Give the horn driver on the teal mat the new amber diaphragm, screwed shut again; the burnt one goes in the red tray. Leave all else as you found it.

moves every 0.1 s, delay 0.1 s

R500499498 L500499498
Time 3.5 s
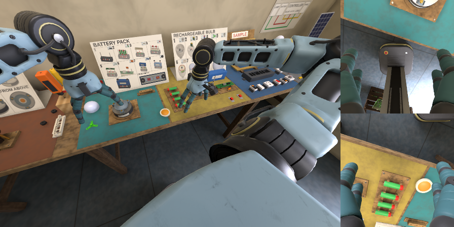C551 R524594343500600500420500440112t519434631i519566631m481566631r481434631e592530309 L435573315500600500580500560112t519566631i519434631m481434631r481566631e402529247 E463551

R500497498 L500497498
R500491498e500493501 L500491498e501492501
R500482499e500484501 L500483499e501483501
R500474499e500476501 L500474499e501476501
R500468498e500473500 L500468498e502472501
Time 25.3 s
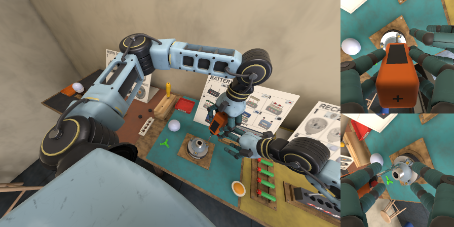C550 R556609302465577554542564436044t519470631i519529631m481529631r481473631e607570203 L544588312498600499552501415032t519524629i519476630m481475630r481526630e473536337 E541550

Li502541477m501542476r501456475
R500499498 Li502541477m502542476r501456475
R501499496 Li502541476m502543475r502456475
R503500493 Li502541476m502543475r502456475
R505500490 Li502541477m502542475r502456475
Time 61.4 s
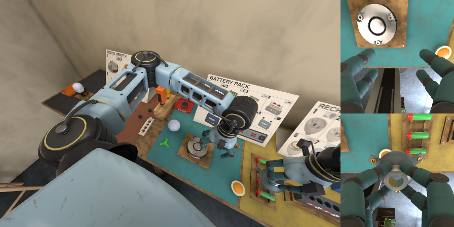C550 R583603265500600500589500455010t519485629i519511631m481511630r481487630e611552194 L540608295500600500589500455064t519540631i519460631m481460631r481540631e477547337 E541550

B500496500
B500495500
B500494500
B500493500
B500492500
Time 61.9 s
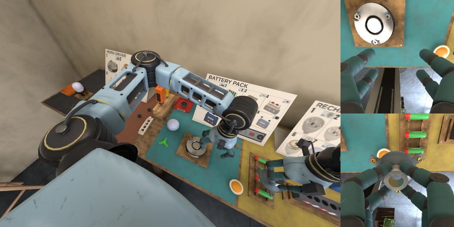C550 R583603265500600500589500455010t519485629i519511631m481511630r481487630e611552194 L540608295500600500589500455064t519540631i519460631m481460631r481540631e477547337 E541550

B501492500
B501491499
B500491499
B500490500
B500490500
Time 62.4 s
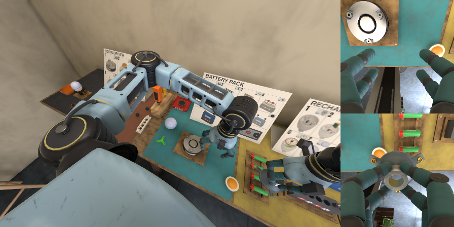C550 R583603265499600500589500455010t519485629i519511631m481511630r481487630e611552194 L540608295500600500589500455064t519540631i519460631m481460631r481540631e477547337 E541550

Ri501481491m501482492r501523488 B500490500
B500490500
B500489500
B500489500
B500490500
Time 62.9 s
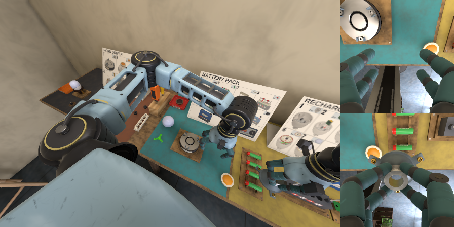C550 R583603265500600500589500455010t519485629i519511631m481511630r481487630e611552194 L540608295500600500589500455064t519540631i519460631m481460631r481540631e477547337 E541550

B500490500
B501490500
B501491500
B500491499
B500492499
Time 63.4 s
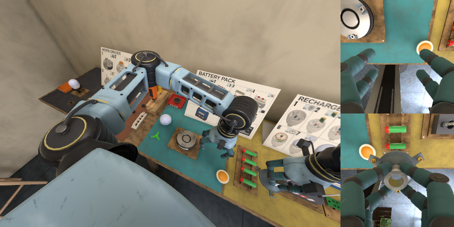C550 R583603265500600500589500455010t519485629i519511631m481511630r481487630e611552195 L540608295500600500589500455064t519540631i519460631m481460631r481540631e477547337 E541550

Ri501481491m501482491r501523488 B500493500
B500493500
B500494500
B500495500
B500496500
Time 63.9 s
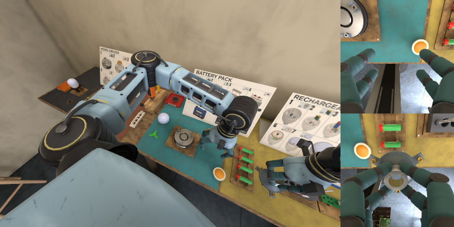C550 R583603265500600500589500455010t519485629i519511631m481511630r481487630e611552194 L540608295500600500589500455064t519540631i519460631m481460631r481540631e477547337 E541550

B500497500
hold
hold
B500499500
hold
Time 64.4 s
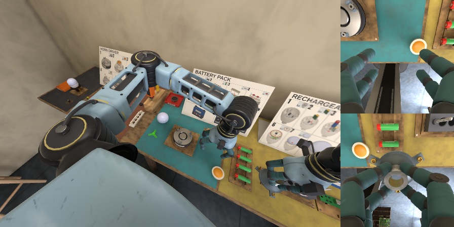C550 R583603265500600500589500455010t519485629i519511631m481511630r481487630e611552194 L540608295500600500589500455064t519540631i519460631m481460631r481540631e477547337 E541550

hold
B500499500
hold
B500498500
B500497500
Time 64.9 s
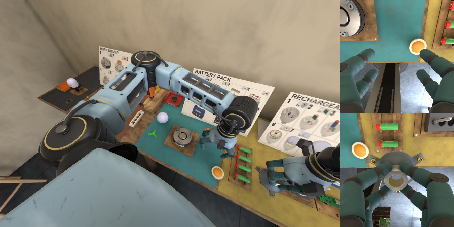C550 R583603265500600500589500455010t519485629i519511631m481511630r481487630e611552194 L540608295500600500589500455064t519540631i519460631m481460631r481540631e477547337 E541550

B500497500
B500497500
B500497500
Ri501481491m501482491r501523488 B500497500
Ri501481491m501482491r501523488 B500497500
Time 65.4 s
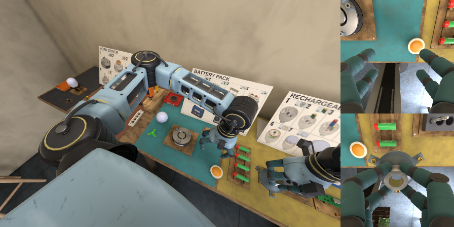C550 R583603265500600500589500455010t519485629i519511631m481511630r481487630e611552194 L540608295500600500589500455064t519540631i519460631m481460631r481540631e477547337 E541550

Ri501481491m501482491r501523488 B500496500
Ri501481491m501482491r501523488 B500495500
Ri501481491m501482491r501523488 B500495500
Ri501481491m501482491r501523488 B501496500
Ri501481491m501482491r501523488 B501496500
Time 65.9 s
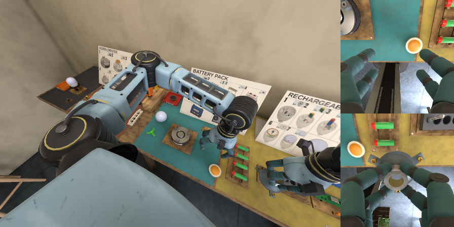C550 R583603265500600500589500455010t519485629i519511631m481511630r481487630e611552194 L540608295500600500589500455064t519540631i519460631m481460631r481540631e477547337 E541550

Ri501481491m501482491r501523488 B500495500
Ri501481491m501482491r501523488 B500495500
Ri501481491m501482491r501523488 B500495500
Ri501481491m501482491r501523488 B500494500
Ri501481491m501482491r501523488 B500494500
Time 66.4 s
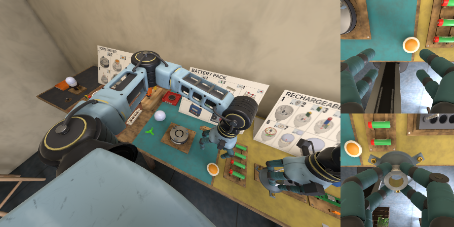C550 R583603265500600500589500455010t519485629i519511631m481511630r481487630e611552194 L540608295500600500589500455064t519540631i519460631m481460631r481540631e477547337 E541550

Rt499508497i501481491m501482491r501523488 B500495500
Ri501481491m501482491r501523488 B500495499
Ri501481491m501482491r501523488 B500495499
Ri501481491m501482491r501523488 B500495500
Ri501481491m501482491r501523488 B500494500
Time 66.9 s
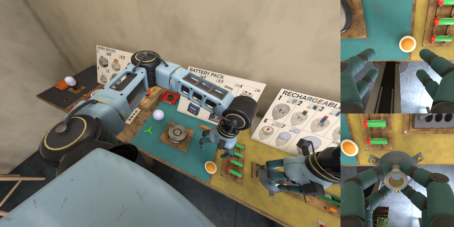C550 R583603265500600500589500455010t518485629i519511631m481511630r481487630e611552194 L540608295500600500589500455064t519540631i519460631m481460631r481540631e477547337 E541550

Ri501481491m501482491r501523488 B500494500
Ri501481491m501482491r501523488 B500495500
Ri501481491m501482491r501523488 B500495500
Ri501481491m501482491r501523488 B500495500
Ri501481491m501482491r501523488 B500496500
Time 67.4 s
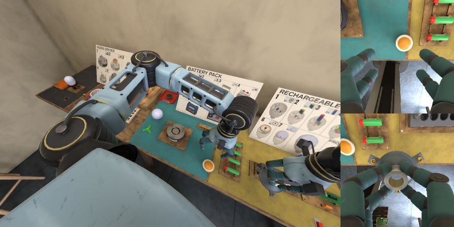C550 R583603265500600500589500455010t518485629i519511631m481511630r481487630e611552194 L540608295500600500589500455064t519540631i519460631m481460631r481540631e477547337 E541550

Ri501481491m501482491r501523488 B500496500
Ri501481491m501482491r501523488 B500496500
Ri501481491m501482491r501523488 B500496500
Ri501481491m501482491r501523488 B500496500
Ri501481491m501482491r501523488 B500496500
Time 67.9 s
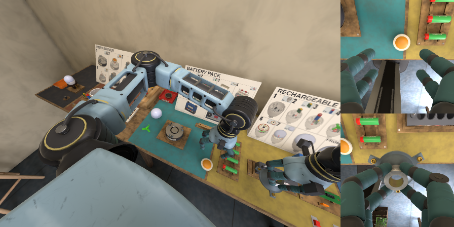C550 R583603265500600500589500455010t518485629i519511630m481511630r481487630e611552194 L540608295500600500589500455064t519540631i519460631m481460631r481540631e477547337 E541550

Ri501481491m501482490r501523488 B500497500
Ri501481491m501482490r501523488 B500498500
Ri501481491m501482491r501523488 B501498500
Ri501481491m501482491r501523488 B501498500
Ri501481491m501482491r501523488 B500498500
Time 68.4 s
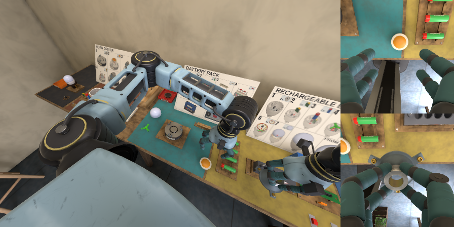C550 R583603265500600500589500455010t518485629i519511630m481511630r481487630e611552194 L540608295500600500589500455064t519540631i519460631m481460631r481540631e477547337 E541550

Ri501481491m501482491r501523488
Ri501481491m501482491r501523488 B500499500
Ri501481491m501482491r501523488
Ri501481491m501482491r501523488
Ri501481491m501482491r501523488 B500496500
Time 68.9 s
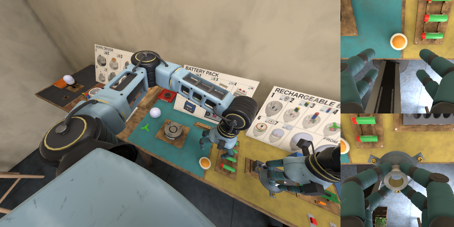C550 R583603265500600500589500455010t518485629i519511630m481511630r481487630e611552194 L540608295500600501589500455064t519540631i519460631m481460631r481540631e477547337 E541550

Ri501481491m501482491r501523488 B500489500
Ri501481491m501482491r501523488 B500486500
Ri501481491m501482491r501523488 B500491500
Ri501481491m501482491r501523488
Ri501481491m501482491r501523488
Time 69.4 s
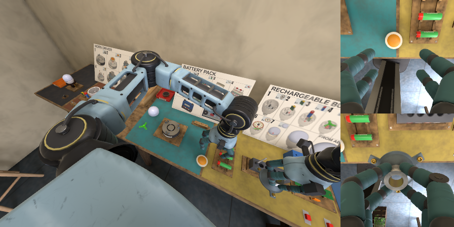C550 R582603266499600500589501455010t518485629i519511630m481511630r481487630e610552195 L540608295500600501589500455064t519540631i519460631m481460631r481540631e476547338 E541550

Ri501481491m501482491r501523488
Ri501481491m501482491r501523488
Ri501481491m501482491r501523488
Ri501481491m501482491r501523488
Ri501481491m501482491r501523488
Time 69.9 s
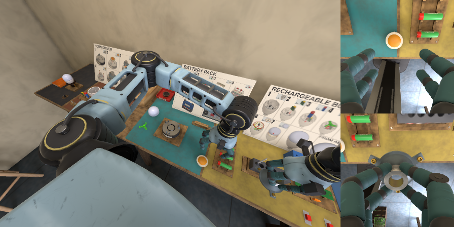C550 R583603265500600500589500455010t518485629i519511630m481511630r481487630e611552194 L540608294500600500589500455064t519540631i519460631m481460631r481540631e477547337 E541550

Ri501481491m501482491r501523488
Ri501481491m501482491r501523488
Ri501481491m501482491r501523488
Ri501481491m501482491r501523488
Ri501481491m501482491r501523488
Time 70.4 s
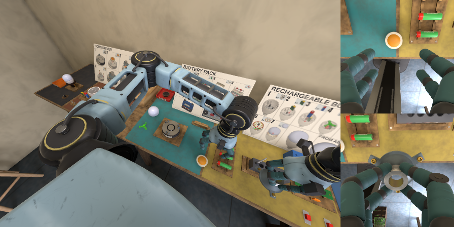C550 R583603265500600500589500455010t518485629i519511630m481511630r481487630e611552194 L540608295500600500589500455064t519540631i519460631m481460631r481540631e477547337 E541550

Ri501481491m501482491r501523488 L497505499
Ri501481491m501482491r501523488 L494516499
Ri501481491m501482491r501523488 L491531499
Ri501481491m501482491r501523488 L490547499
Ri501481491m501482491r501523488 L491559500
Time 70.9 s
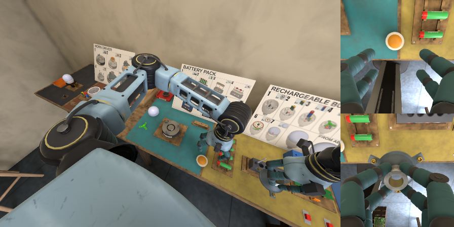C550 R583603265500600500589500455010t518485629i519511630m481511630r481487630e611552194 L538615294500600500589500455064t519540631i519460631m481460631r481540631e476550337 E541550

Ri501481491m501482491r501523488 L494565500
Ri501481491m501482491r501523488 L497563500
Ri501481491m501482491r501523488 L498555499
Ri501481491m501482491r501523488 L498543499
L498530499
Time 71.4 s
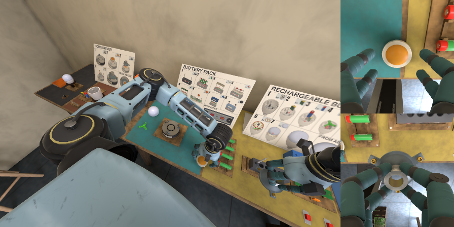C550 R583603265500600500589500455010t518485629i519511630m481511630r481487630e611552194 L537641294499600500589501455064t519540631i519460631m481460631r481540631e477562336 E541550

L498518499
L499509500
hold
hold
hold
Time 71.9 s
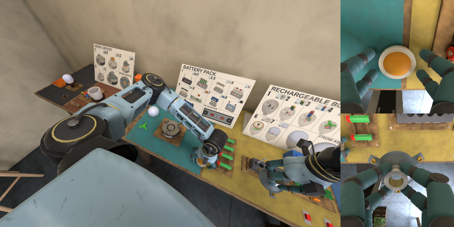C550 R583603265500600500589500455010t518485629i519511630m481511630r481487630e611552194 L537647294500600500589500455064t519540631i519460631m481460631r481540631e477566335 E541550

Lt500495500i500505500m500505500r500495500
hold
Lt500495500i500505500m500505500r500495500
Lt500495500i500505500m500505500r500495500
Lt500495500i500505500m500505500r500495500
Lt500495500i500505500m500505500r500495500
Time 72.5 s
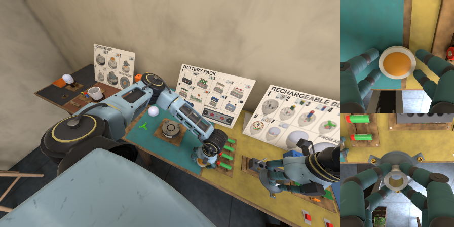C550 R583603265500600500589500455010t518485629i519511630m481511630r481487630e611552194 L537647294500600500589500455051t519533631i519466631m481466631r481534631e477566335 E541550

Lt500495500i500505500m500505500r500495500
Lt500495500i500505500m500505500r500495500
Lt500499500i500501500m500501500r500499500
Lt500497499i500506499m500506499r500494499
Lt500496499i500507499m500508499
hold
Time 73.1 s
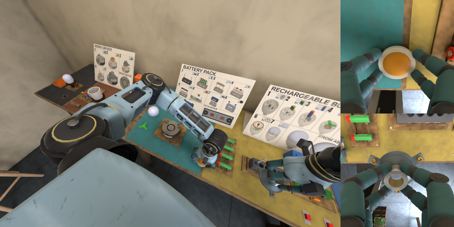C550 R583603265500600500589500455010t518485629i519511630m481511630r481487630e611552194 L537647294500600500589500455043t519529631i519470631m481469631r481530631e477566335 E541550

Lm500507499r500494499
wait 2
L499494499
L499486499
L499474500
L499464500e497481505
L500458502500503500500e497478505
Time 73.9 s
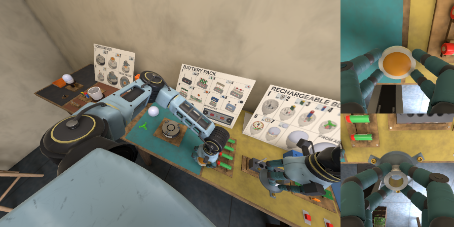C550 R583603265500600500589500455010t518485629i519511630m481511630r481487630e611552194 L537642294500600500589500455043t519529631i519470631m481470631r481530631e477564335 E541550

L502459504500506501500e497477505
L505465510500512501500
L507472515499517501500
L509477520499521500500
L510480523500523500500
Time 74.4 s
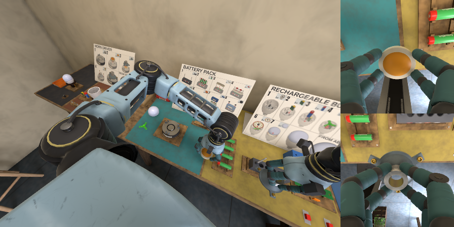C550 R583603265500600500589500455010t518485629i519511630m481511630r481487630e611552194 L539627298500600500581500442043t519529631i519470631m481470631r481530631e475556337 E541550

L510482524500523500500
L511483524500522500500
L510486522500519500500
L509488519501514500500
L505492512501508500500
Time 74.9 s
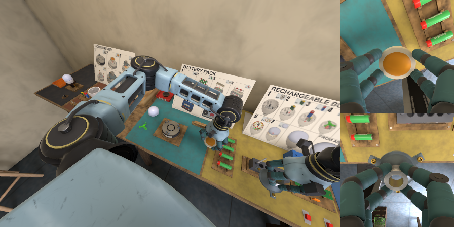C550 R583603265500600500589500455010t518485629i519511630m481511630r481487630e611552194 L544620308500600499559500419043t519529631i519470631m481470631r481530631e474552338 E541550

hold
hold
hold
hold
B499503500
B498513500
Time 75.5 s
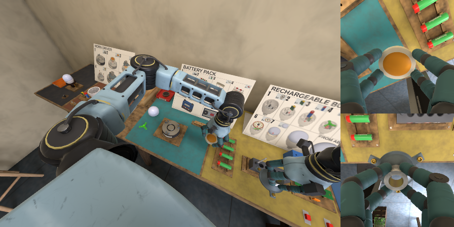C550 R583603265500600500589500455010t518485629i519511630m481511630r481487630e611552194 L545618311500600500555500417043t519529631i519470631m481470631r481530631e474551338 E541550

B496526500
B493538501
B491548501
B490556501
B489559501
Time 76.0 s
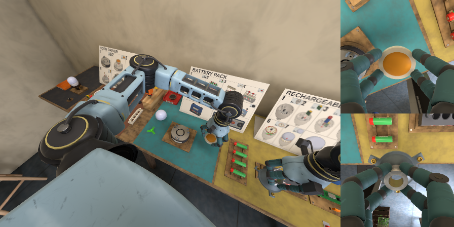C550 R582603266500600500589500455010t518485629i519511630m481511630r481487630e613552194 L544618311500600500555500417043t519529631i519470631m481470631r481530631e476551336 E541550

B489559501
B490556500
B491550500
B493540501
B495528501
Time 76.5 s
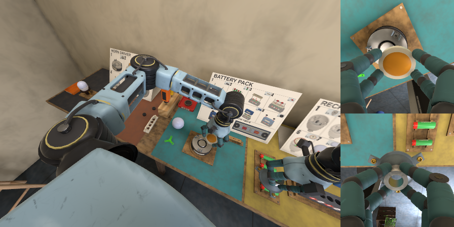C550 R583603265500600500589500455010t518485629i519511630m481511630r481487630e614552192 L545618310500600500555500417043t519529631i519470631m481470631r481530631e477551336 E541550

B497515500
hold
hold
hold
hold
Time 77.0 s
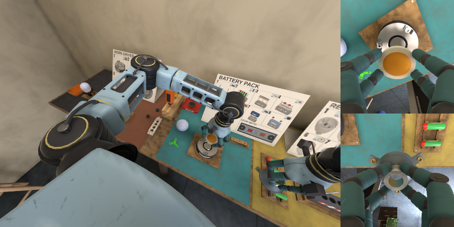C550 R583603265499600500589501455010t518485629i519511630m481511630r481487630e610552194 L545618311500600500555501417043t519529631i519470631m481470631r481530631e474551338 E541550

hold
hold
hold
hold
hold
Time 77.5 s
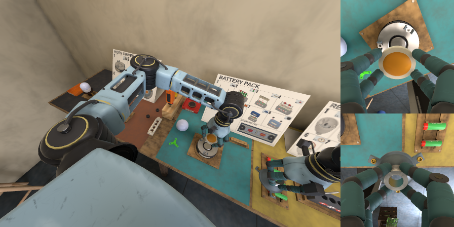C550 R583603265500600500589500455010t518485629i519511630m481511630r481487630e611552194 L545618311500600500555500417043t519529631i519470631m481470631r481530631e474551338 E541550

hold
hold
L499511499
L500524499
L501538499
L501543500500501499500
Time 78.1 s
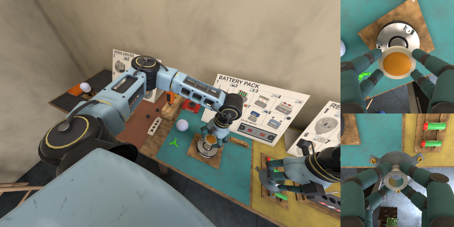C550 R583603265500600500589500455010t518485629i519511630m481511630r481487630e611552194 L545622311500600500555500417043t519529631i519470631m481470631r481530631e475552337 E541550

L499537500
L498527499
L498518499
L499512499t500498500i500505499m500505499r500495499
L499507499t500499500i500502500m500502500r500498500
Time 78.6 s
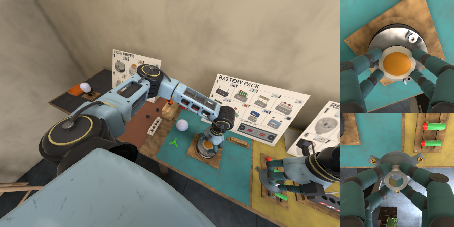C550 R583603265500600500589500455010t518485629i519511630m481511630r481487630e611552194 L545636310500600500555500416043t519529631i519470631m481470631r481530631e476559336 E541550

Lt500501500i500499500m500499500r500501500
Ri501481490m501483491r501522488 L499501500t500503500i500496500m500497500r500503500
Lt500505500i500495500m500494500r500505500
Lt500508500i500492500m500492500r500508500
Lt500506500i500492500m500491500r500509500
